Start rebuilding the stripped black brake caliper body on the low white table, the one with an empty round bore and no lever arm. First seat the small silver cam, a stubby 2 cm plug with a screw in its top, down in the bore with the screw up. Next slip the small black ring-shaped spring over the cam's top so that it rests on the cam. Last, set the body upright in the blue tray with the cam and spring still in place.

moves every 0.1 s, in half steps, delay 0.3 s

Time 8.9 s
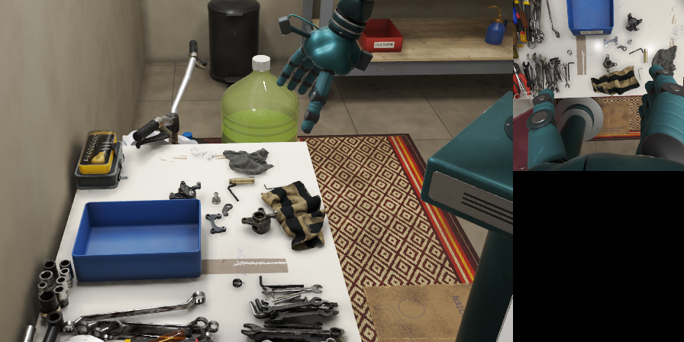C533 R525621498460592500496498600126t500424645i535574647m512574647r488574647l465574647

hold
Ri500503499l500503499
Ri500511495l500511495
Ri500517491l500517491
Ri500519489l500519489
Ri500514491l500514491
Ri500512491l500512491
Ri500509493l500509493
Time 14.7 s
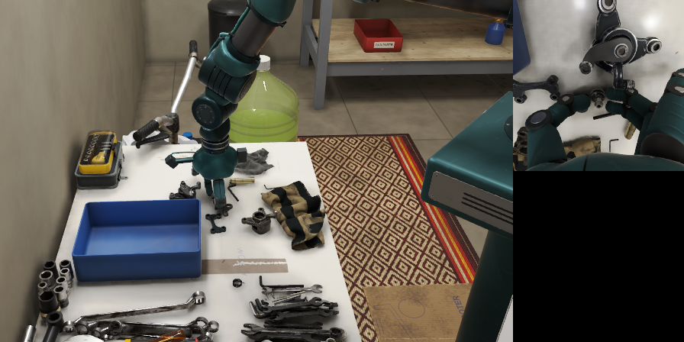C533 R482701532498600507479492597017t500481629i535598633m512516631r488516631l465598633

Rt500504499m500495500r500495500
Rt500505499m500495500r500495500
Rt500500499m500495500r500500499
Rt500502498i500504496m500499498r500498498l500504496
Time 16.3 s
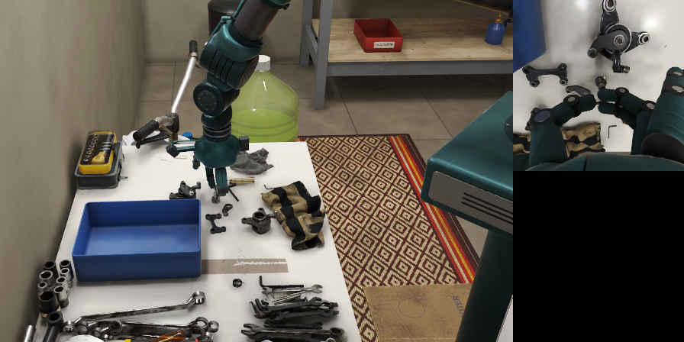C533 R484689530498600507475493597001t500487627i535593637m512506629r488506630l465593637

R569490433499476498500t500505500
R560500437499478498500t500501499i500500499r500498499l500500499
R536504461499486498500t500503498i500497502m500497499r500497498l500497502
R513502487i500494505m500497498r500496498l500494505
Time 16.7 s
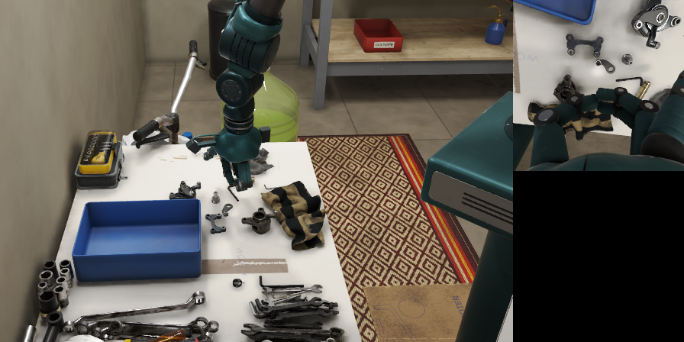C533 R497682517497600507460493591000t500491628i535602630m512505630r488505631l465602630

Ri500494505l500494505
R500500500500500500500t500501500i500494505m500499500r500499500l500494505
R498500501i500494505l500494505
Ri500494504l500494504
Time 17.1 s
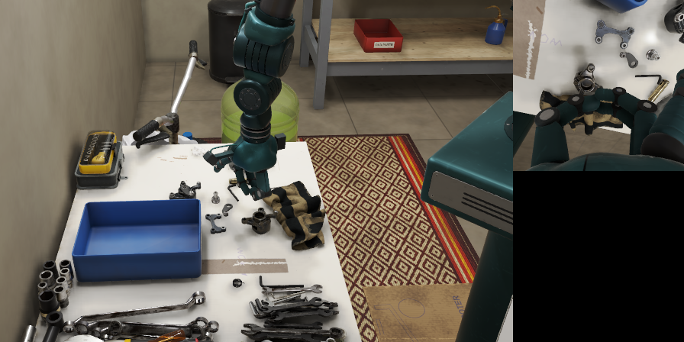C533 R502682512497600506454493589000t500492627i535598633m512503630r488503630l465598633

R492500509500504500500t500500499i500496503m500500499r500501500l500496503
R472504530500510500500t500495500i500502498m500506500r500506500l500502498
R451510551500518500500t500488501i500509493m500514501r500514501l500509493
R434520568500524500500t500485502i500510492m500516500r500516500l500510492
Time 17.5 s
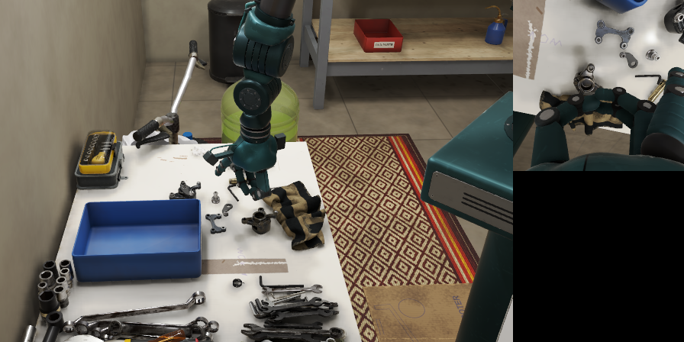C533 R502682513497600506455493589000t500492628i535591639m512503630r488503630l465591639

R429532571500526500500i500509493m500513500r500513500l500509493
R434550568500524500500
R449562555500518500500t500495500
R468562533501512502500
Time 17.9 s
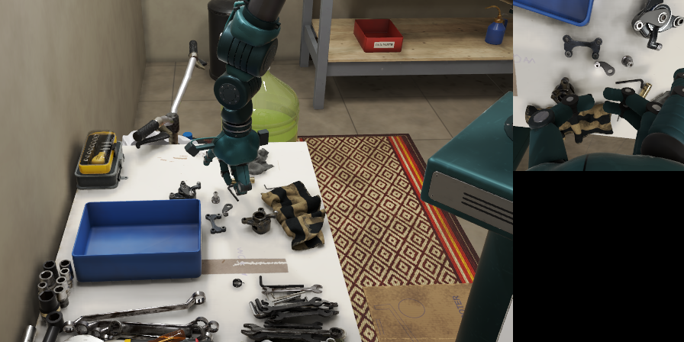C533 R489686525498600506469493595018t500481629i535600631m512518630r488518630l465600631

R484552515t500498499
R495538507501502502500t500499500
R500524503
hold
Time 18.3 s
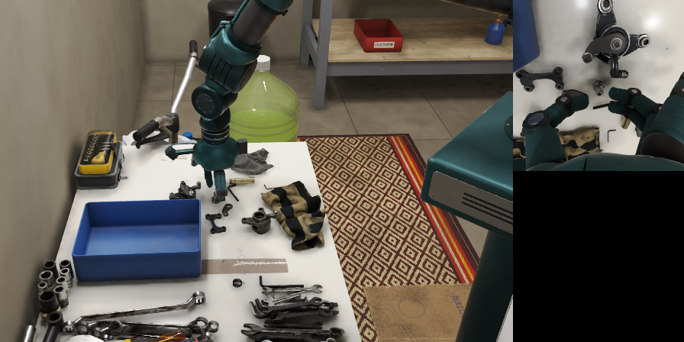C533 R482698533499600506478494597025t500477628i535603629m512521630r488521630l465603629

hold
hold
R500500500
Rt500502500m500499500r500499500
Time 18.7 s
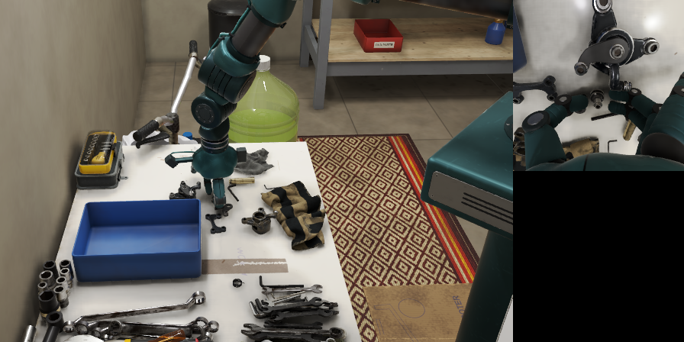C533 R482701533499600507479493597026t500476629i535603629m512521630r488521630l465603629

Rt500505500m500496500r500496500
Rm500495500r500495500
Rt500505500m500495500r500495500
Rt500504500m500495500r500495500
Rm500495500r500495500
R499500498t500503499m500495500r500495500
